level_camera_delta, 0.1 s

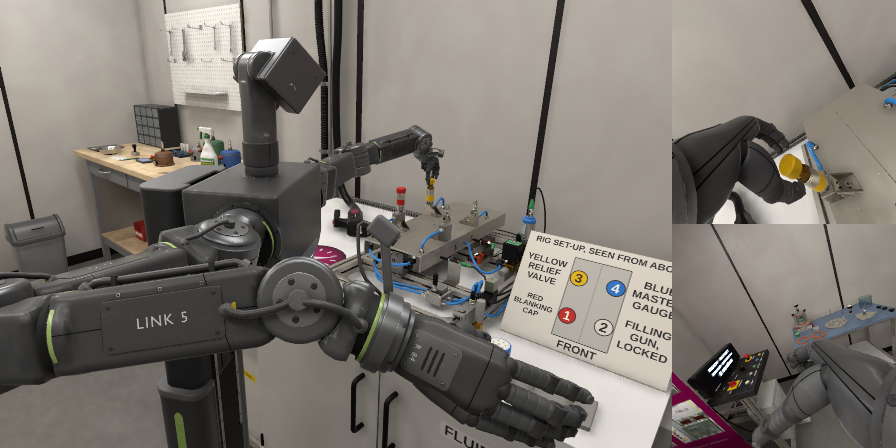R 164 246 332, 79 43 44, 48 0 -88, 81, tips 13 -10 103, 18 89 104, 3 90 105, -11 90 102, -24 88 86. L 342 385 1597, 7 99 13, -52 15 -84, 46, tips 13 -10 104, 19 -69 105, 6 -69 105, -8 -34 53, -18 -33 48. Base. Camera 650, 0 33 94, 100 0 0

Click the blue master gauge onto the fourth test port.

R500500500500500500500t500500500i500500500m500500500r500500500l500500500 L501481500500500500501t500500500i500500500m500500500r500500502l500500502 B500500500
